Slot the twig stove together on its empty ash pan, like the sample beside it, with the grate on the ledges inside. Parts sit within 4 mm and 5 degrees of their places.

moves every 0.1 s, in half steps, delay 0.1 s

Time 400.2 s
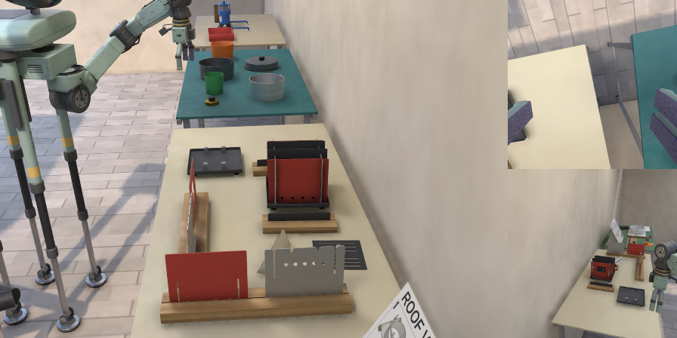C526 R433634751500600500514500599120e369615799

hold
R500494500
R500480500e500482500
R500464500e500464500
R500456500e500456500
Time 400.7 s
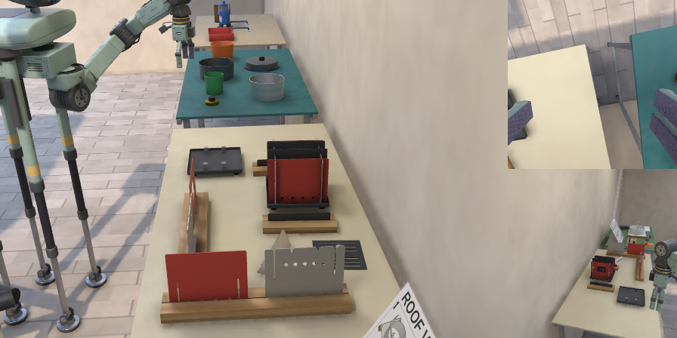C526 R433631751500600500514500599120e369613798

R500460500e500460500
R500468500e499464502
R500484500e499480502
hold
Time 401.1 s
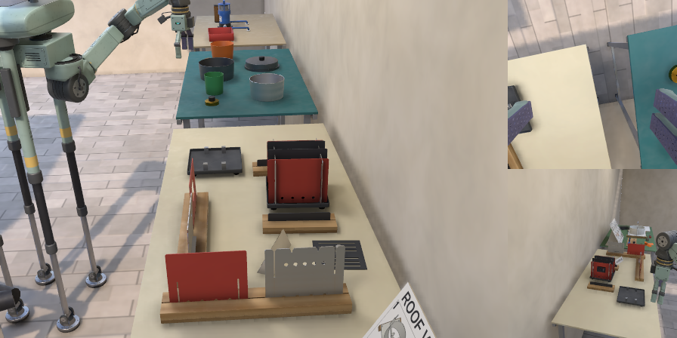C526 R433622751500600500514500599120e369604798

hold
hold
hold
hold
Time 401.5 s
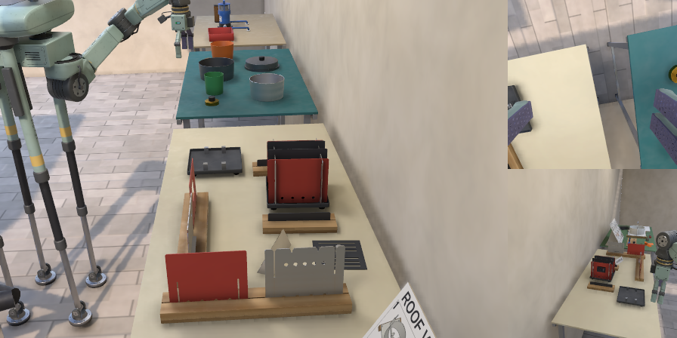C526 R433623751500600500514500599120e369604799

B506500504
B518501511
B533502520
B546504528
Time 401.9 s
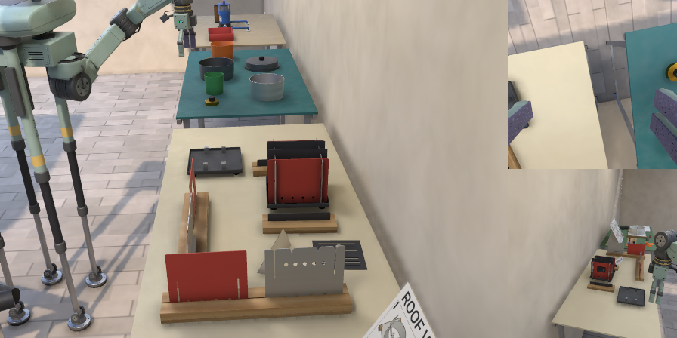C526 R437622754501600500512500599120e371604800

B554505533
B559505536
B559505536
B553504532
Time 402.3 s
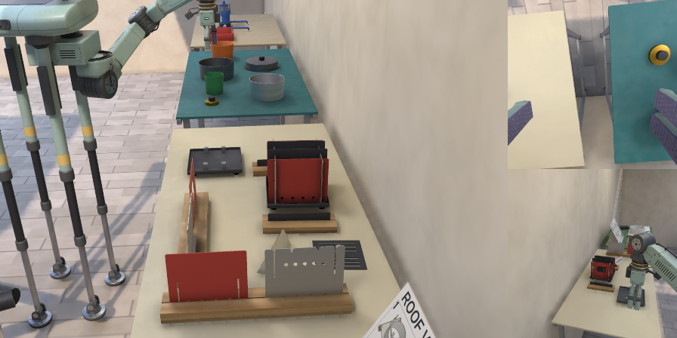C526 R457623768500600500503500600120e387604808

B544504527
B533503521
B519501513
B507499505
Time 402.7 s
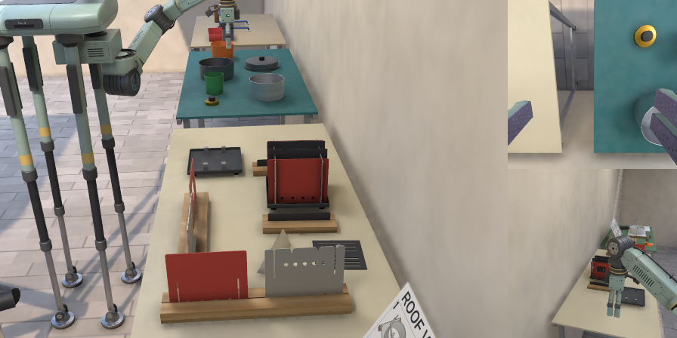C526 R475623784500600500494500600120e401604817

B501497500
B503493499
B507487499
B511482500
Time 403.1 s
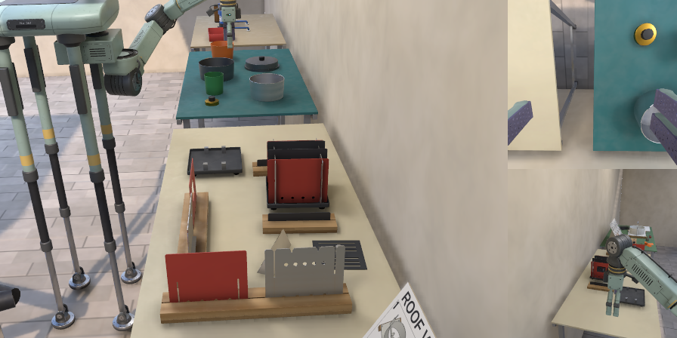C526 R475622783500600500494500600120e403604816

B514478500
B516475500
B517472500
B519468501
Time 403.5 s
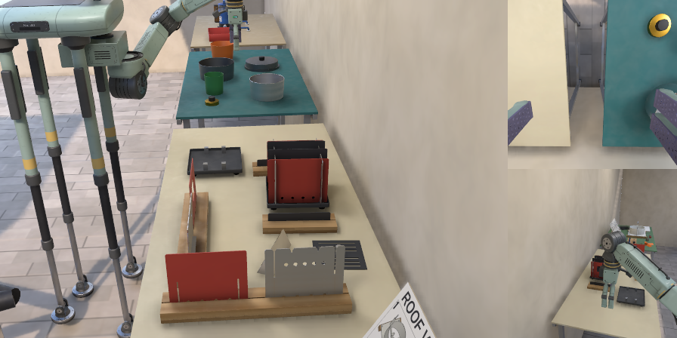C526 R483623772500600500494500600120e409604807

B521465501
B523462500
B524461500
B525459500
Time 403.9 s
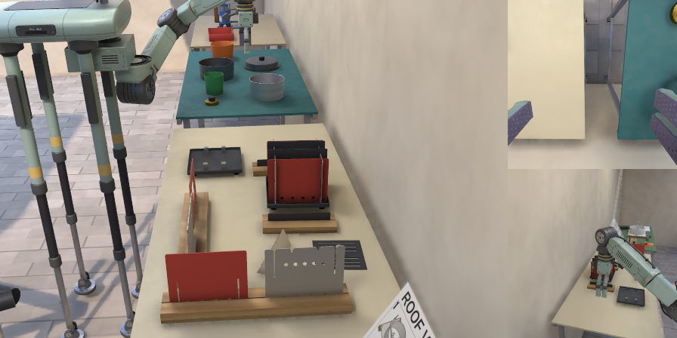C526 R493623757500600500494500600120e419604793

B526458500
B526457500
B525458500
B525458500
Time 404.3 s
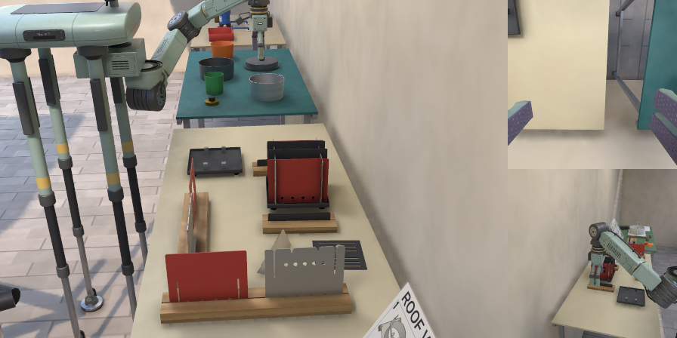C526 R506623739500600500494500600120e431604775

B524459500
B524460501
B523462501
B522464500
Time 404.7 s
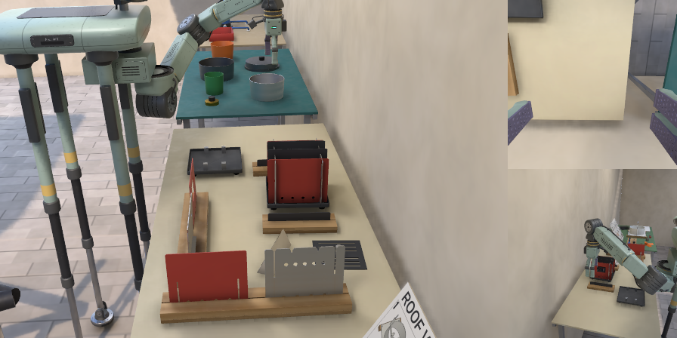C526 R517623722500600500494500600120e443604757

B520467500
B518471500
B515475500
B513478500
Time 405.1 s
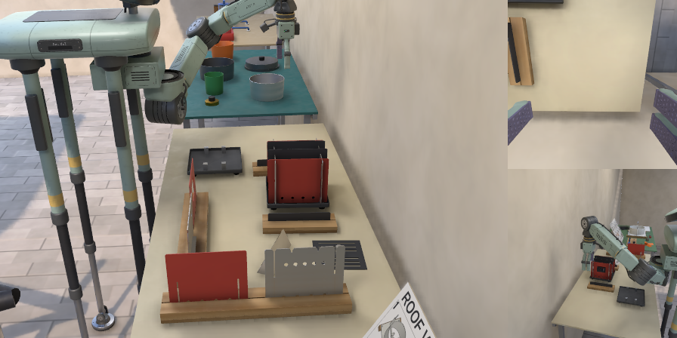C526 R527623709500600500494500600120e453604743

B510482500
B508487500
B505492500
B502496500
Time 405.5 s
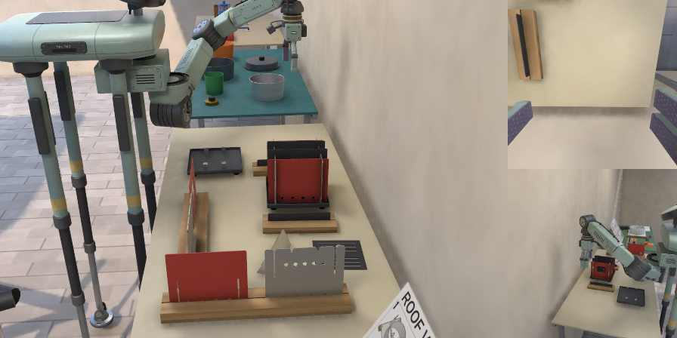C526 R532623702500600500494500600120e458604735

B500497501
B499493502
B498486505
B498479507
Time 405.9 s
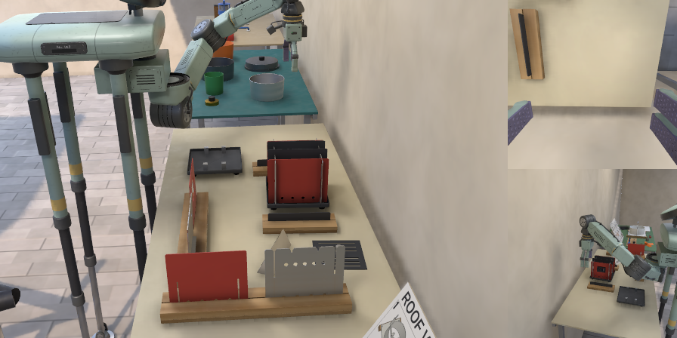C526 R531623701500600500493500600120e459604734

B497473509
B496468510
B495465511
B495463512
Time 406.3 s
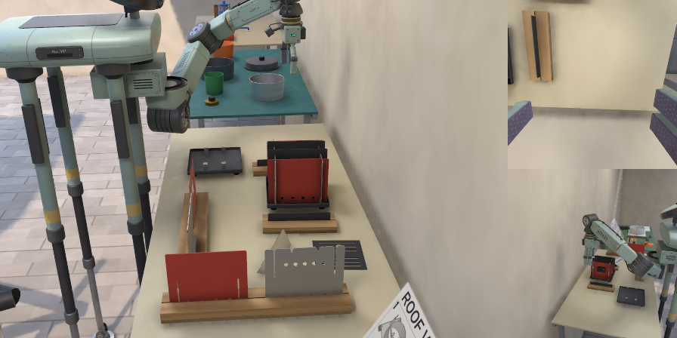C526 R529623692500600500490500600120e456604725

B495460513
B495460513
B495460514
B495461513
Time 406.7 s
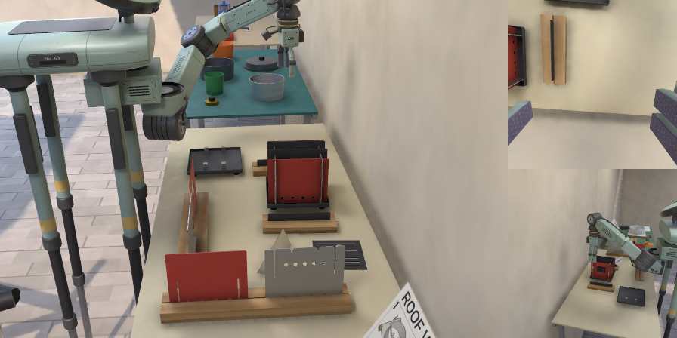C526 R527623681500600500486500599120e452604710

B496464512
B496468511
B497473509
B497478507
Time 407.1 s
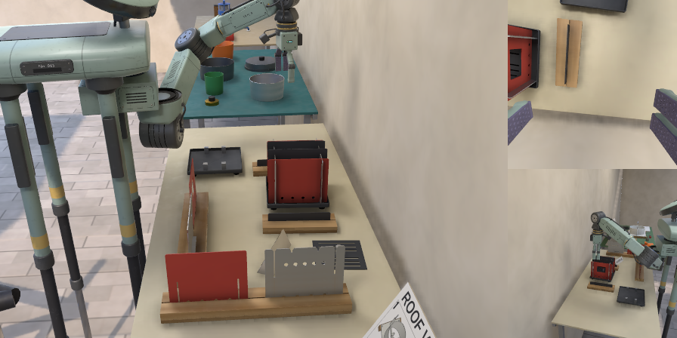C526 R525623671500600500483500599120e449604697

B498484505
B499490503
B499496502
B496497503
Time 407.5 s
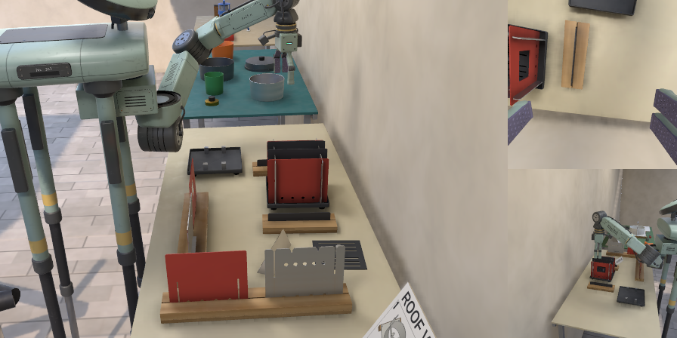C526 R525623666500600500482500598120e448604691

B492492507
B486485512
B481478517
B476473521
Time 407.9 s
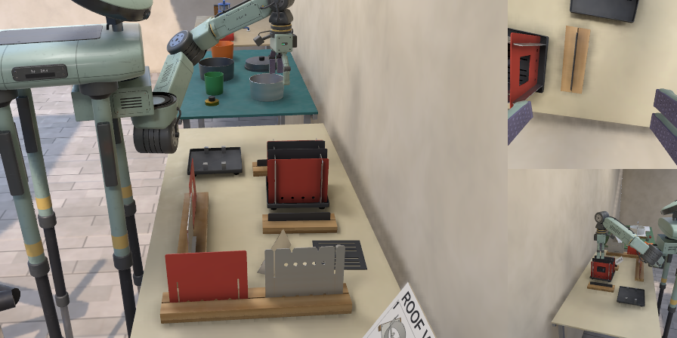C526 R521623666500600500480500598120e444604688

B472469524
B469466527
B466462531
B465460533
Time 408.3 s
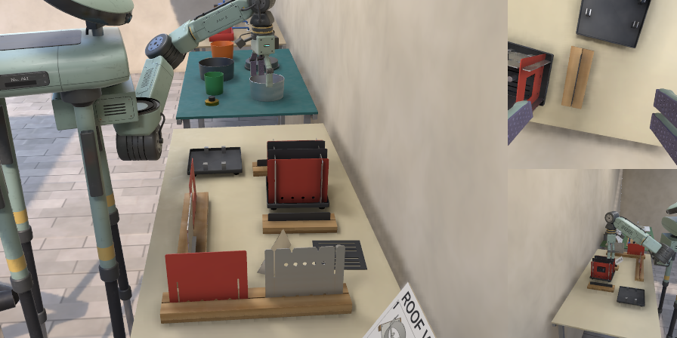C526 R504623660500600500471500596120e428604677

B463458534
B463458533
B463458533
B464459532
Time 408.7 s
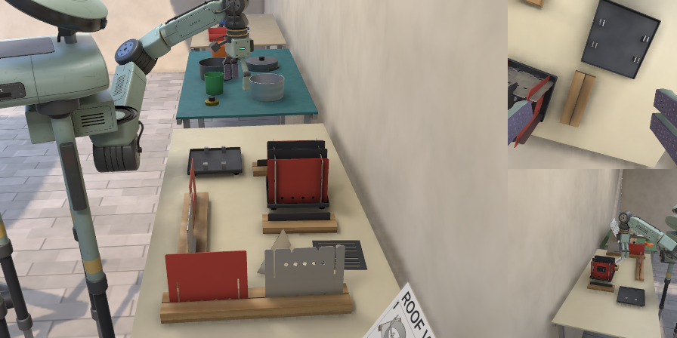C526 R485623651500600500462500592120e408604661

B465461531
B469465529
B473469525
B476473522
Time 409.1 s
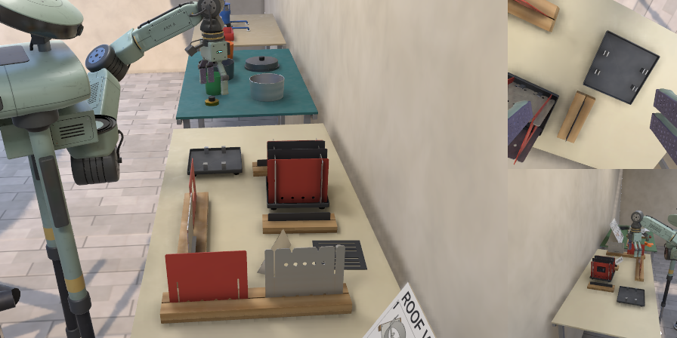C526 R469622642500600500453500588120e391604644

B480478518
B484483514
B490490509
B496496504
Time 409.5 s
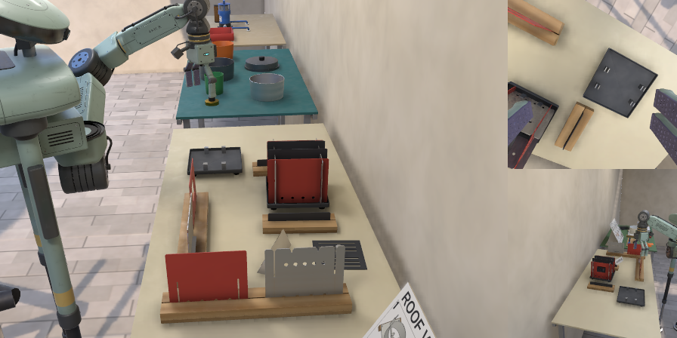C526 R461622636500600500449500586120e381604633

hold
hold
hold
hold
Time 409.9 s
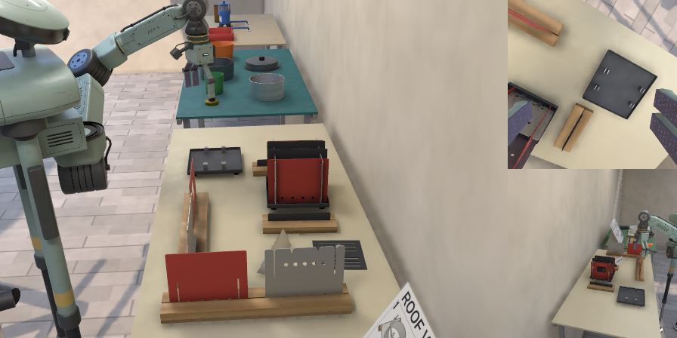C526 R460623636500600500448500586120e380604632

R503502493500506500460
R508504482500512500460
R515506465500522500460
R520508454500532500460
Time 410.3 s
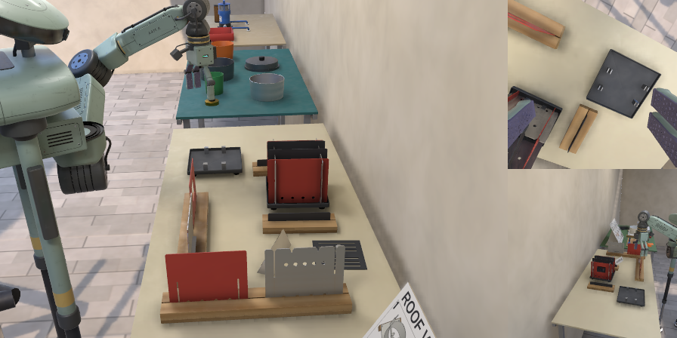C526 R461623633500600500454500589113e381604632

R522510451500536500460
R523510447500536500460e526504505
R523510447500536500460e527502503
R524508445500538500460e531506505
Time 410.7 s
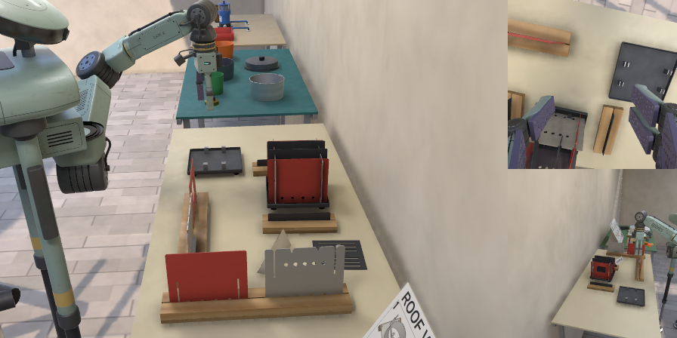C526 R466625622500600501479500598078e386606634

R523510447498538499460e535508504
R523510447498536499466e534504502
R523508447500536500500e525486493
R524510445500538500500e525478489
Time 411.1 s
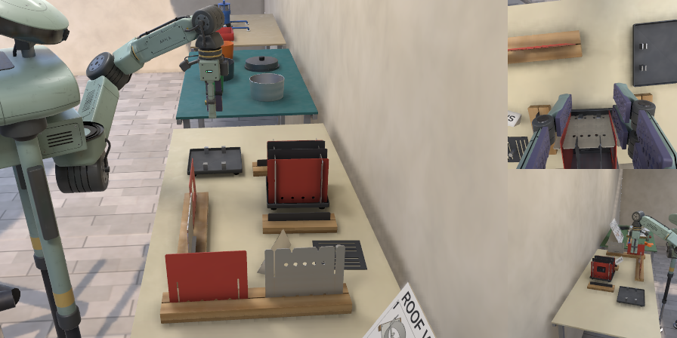C526 R471627610500600500508500600042e393607635

R522510449500536500500e531492494
R525510448498536499500e540504498
R524510450498536499500e544506500
R523510447500536500500e546506499
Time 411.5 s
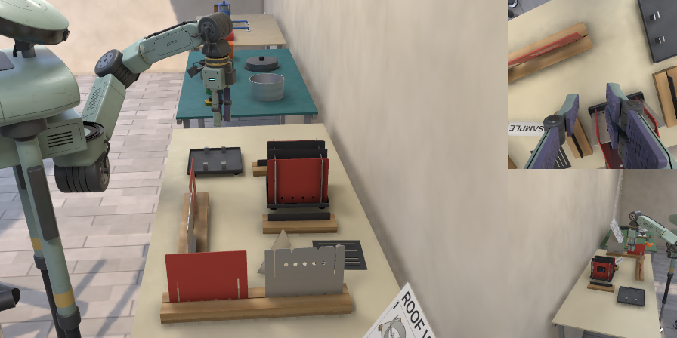C526 R477630599500600500536500593031e400604633

R523510447500536500500e548506495
R523510447500536500500e549508493
R523510447498536499500e547508492
R524510445498538499500e550508491
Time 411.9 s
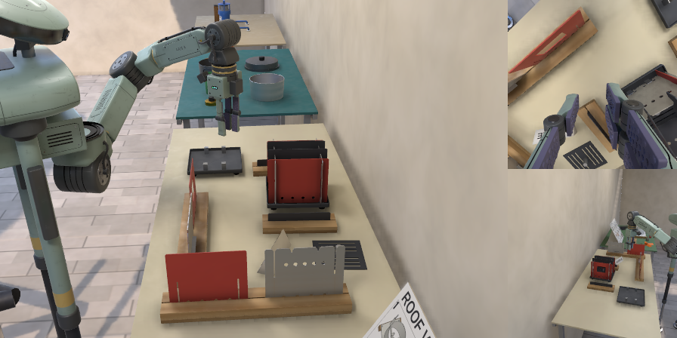C526 R482632587500600501560500580031e411606632

R523510447500538500500e551506488
R523508447500536500500e550504485
R523508447500536500500
R523510447500536500500
